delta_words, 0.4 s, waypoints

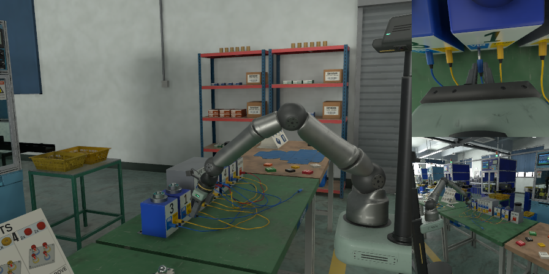R -63 532 1441, -38 91 17, 40 0 91, 12. Base. Camera 587, 0 15 99, 100 3 0

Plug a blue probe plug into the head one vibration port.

R left 18 away 9 tipaway 0 close 12 B500500500
